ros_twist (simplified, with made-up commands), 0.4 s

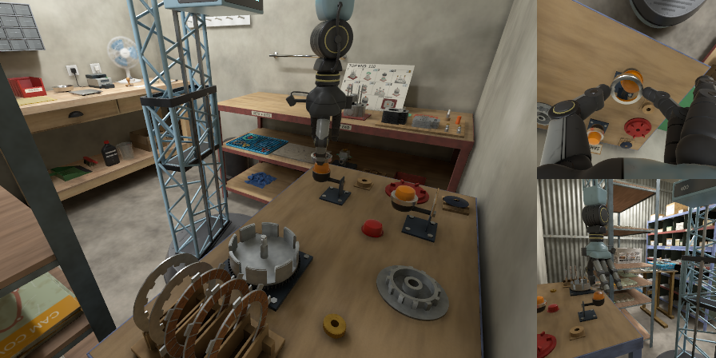R 510 -241 959, 1 -1 -100, -7 100 -1, 54, tips 0 -39 176, 30 114 166, 0 38 178, -30 115 165. Camera 599 -951 1238, -29 84 -46, 95 32 -1

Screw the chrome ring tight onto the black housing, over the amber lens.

twist: {linear: {x: 0.005, y: 0.019, z: -0.018}, angular: {x: 0.01, y: 0.00, z: 0.18}}
gripper: {position: 0.039}
thumb: {thumb_x: 0.000, thumb_y: 0.000, thumb_z: 0.000}
index: {index_x: 0.000, index_y: 0.000, index_z: 0.000}
middle: {middle_x: 0.000, middle_y: 0.000, middle_z: 0.000}
ring: {ring_x: 0.000, ring_y: 0.000, ring_z: 0.000}
